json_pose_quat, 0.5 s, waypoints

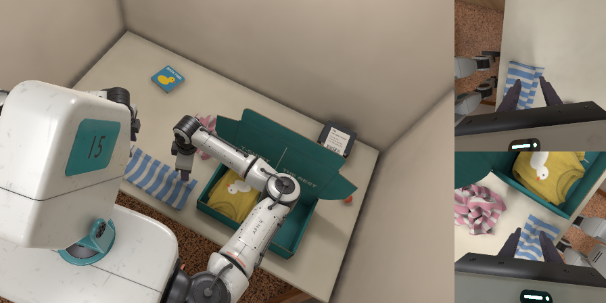R 441 -48 97, 0 0 -100, -98 -21 0, 50. L 453 162 97, 0 1 -100, 98 21 0, 51. Base. Camera -27 -229 1179, 47 6 -88, 32 -94 11
{"right": {"position": [0.441, -0.048, 0.097], "rotation": [0.002, -0.777, 0.630, 0.000], "gripper": 0.050}, "left": {"position": [0.453, 0.162, 0.097], "rotation": [0.002, -0.629, -0.777, -0.002], "gripper": 0.051}, "base": [0.000, 0.000, 0.000]}

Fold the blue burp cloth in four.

{"right": {"position": [0.385, -0.042, 0.066], "rotation": [-0.001, -0.661, 0.751, 0.000], "gripper": 0.046}, "left": {"position": [0.418, 0.168, 0.066], "rotation": [0.001, -0.751, -0.660, 0.001], "gripper": 0.047}}
